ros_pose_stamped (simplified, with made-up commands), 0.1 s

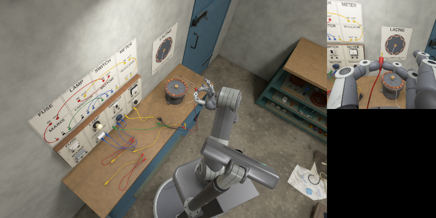R 562 -178 1243, 91 41 3, 41 -91 0, 4, tips 0 -16 160, 30 94 177, 0 12 161, -30 94 177. Base. Camera -119 443 2381, 47 -26 -85, -38 -92 7
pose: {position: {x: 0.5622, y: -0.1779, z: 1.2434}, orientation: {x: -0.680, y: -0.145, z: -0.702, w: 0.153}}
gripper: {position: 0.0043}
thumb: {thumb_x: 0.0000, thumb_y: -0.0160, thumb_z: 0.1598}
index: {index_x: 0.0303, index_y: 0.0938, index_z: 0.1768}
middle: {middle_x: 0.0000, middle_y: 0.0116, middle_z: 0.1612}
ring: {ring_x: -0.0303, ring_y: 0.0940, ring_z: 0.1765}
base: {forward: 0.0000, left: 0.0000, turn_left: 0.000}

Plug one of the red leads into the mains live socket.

pose: {position: {x: 0.5624, y: -0.1779, z: 1.2238}, orientation: {x: -0.688, y: -0.150, z: -0.693, w: 0.154}}
gripper: {position: 0.0000}
thumb: {thumb_x: 0.0000, thumb_y: -0.0064, thumb_z: 0.1538}
index: {index_x: 0.0303, index_y: 0.0932, index_z: 0.1770}
middle: {middle_x: 0.0000, middle_y: -0.0024, middle_z: 0.1522}
ring: {ring_x: -0.0303, ring_y: 0.0939, ring_z: 0.1767}
